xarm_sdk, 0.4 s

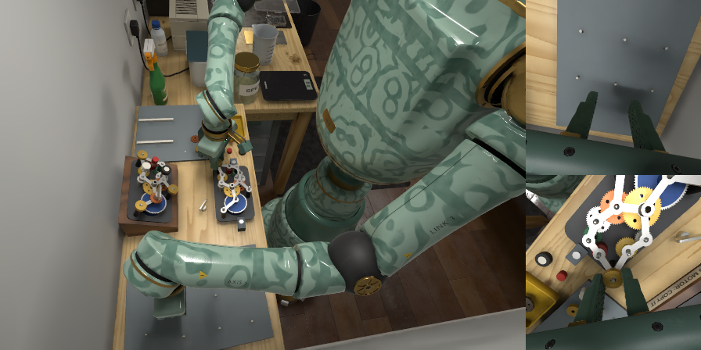R 389 -64 75, 1 0 -100, 58 81 1, 23. L 517 260 99, 0 0 -100, 8 100 0, 40. Base. Camera 449 394 731, -22 -50 -84, -97 23 12
right.set_servo_cartesian([388.7, -63.7, 74.6, 179.6, 0.4, 144.4])
right.set_gripper_position(179)
left.set_servo_cartesian([516.5, 259.8, 98.5, 179.8, 0.2, 175.7])
left.set_gripper_position(311)
base.move(0.0, 0.0, 0.0)

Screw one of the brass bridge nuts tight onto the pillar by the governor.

right.set_servo_cartesian([387.3, -63.3, 74.2, 179.3, 0.3, 145.4])
right.set_gripper_position(257)
left.set_servo_cartesian([516.4, 259.7, 98.6, 179.8, 0.2, 175.7])
base.move(-0.1, 0.0, 0.0)
